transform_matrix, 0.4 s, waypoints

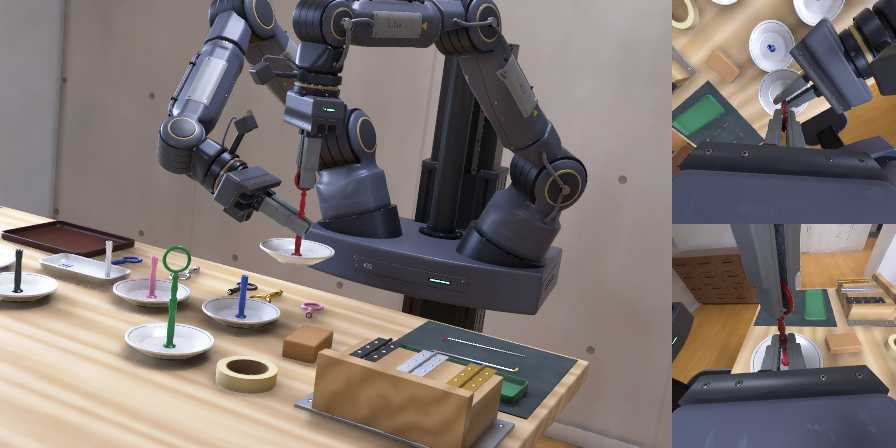R 536 -74 934, -3 92 -38, 100 3 0, 9. L 535 -75 1003, 1 0 -100, -71 -70 0, 6. Camera 1753 424 1223, -92 -34 -21, -36 92 12
right matrix: -0.015 1.000 -0.027 0.536 0.383 0.031 0.923 -0.074 0.924 0.003 -0.383 0.934; gripper: 0.009
left matrix: 0.702 -0.712 0.007 0.535 -0.712 -0.702 -0.001 -0.075 0.005 -0.004 -1.000 1.003; gripper: 0.006

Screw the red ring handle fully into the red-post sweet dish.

right matrix: -0.015 1.000 -0.028 0.536 0.382 0.031 0.924 -0.074 0.924 0.003 -0.382 0.936; gripper: 0.000
left matrix: 0.702 -0.712 0.008 0.535 -0.712 -0.702 -0.001 -0.075 0.006 -0.005 -1.000 1.002; gripper: 0.001
